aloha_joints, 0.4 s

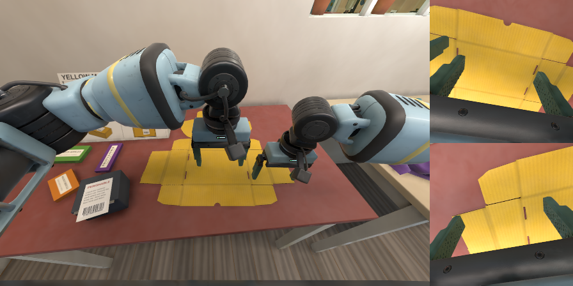R joints 122 47 -93 120 92 -85 72, 439 -181 111, 0 6 -100, -1 100 6, 110. L joints 123 12 -80 101 -85 100 -90, 432 -14 194, 0 -1 -100, 0 100 -1, 96. Torso joints 369. Base. Head 0 46. Camera 208 -2 491, 69 0 -72, 0 -100 0
[2.151, 0.205, -1.390, 1.764, -1.478, 1.742, -1.568, 0.88, 2.130, 0.825, -1.618, 2.093, 1.604, -1.483, 1.253, 1.00, 0.369, 0.000, 0.000, 0.000, 0.001, 0.803]

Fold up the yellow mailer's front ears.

[2.038, 0.556, -1.431, 2.019, -1.561, 1.656, -1.667, 0.86, 2.128, 0.824, -1.618, 2.092, 1.604, -1.483, 1.253, 1.00, 0.369, 0.000, 0.000, 0.000, -0.001, 0.803]
